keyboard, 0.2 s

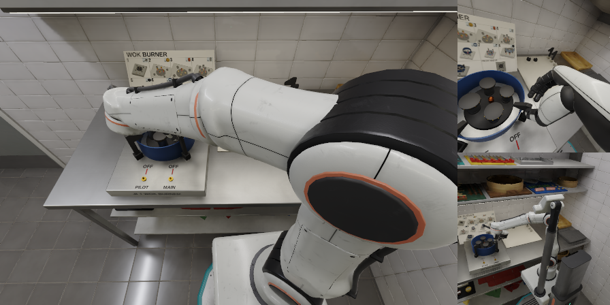R -165 509 474, -17 96 21, 72 -2 70, 28, tips 21 42 177, 33 92 178, 9 91 178, -14 57 91, -31 56 84. Base. Camera 711, 0 80 61, 100 0 0

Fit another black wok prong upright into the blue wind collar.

> d23 r25 w6 k2 q2 l2 ring 0 0 2
